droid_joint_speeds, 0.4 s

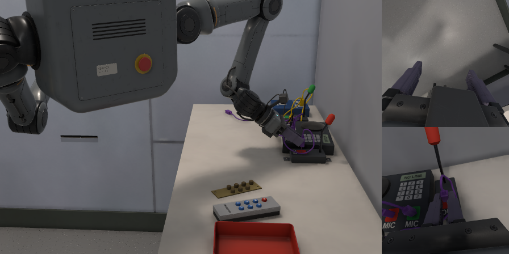R joints -6 101 -78 127 -69 -50 88, -107 -609 851, -53 -61 -59, -76 65 0, 15. L joints 36 -16 -33 75 17 -114 20, 532 -55 900, 0 0 -100, 0 -100 0, 94. Torso joints 396. Base. Camera -1034 486 1416, 76 -55 -35, -59 -81 -1

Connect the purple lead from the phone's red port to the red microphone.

[-0.01, -0.06, 0.00, -0.06, 0.01, -0.01, -0.01, 0.92, 0.00, 0.00, 0.00, 0.00, 0.00, 0.00, 0.00, 0.00, 0.000, 0.000, 0.000, 0.000]
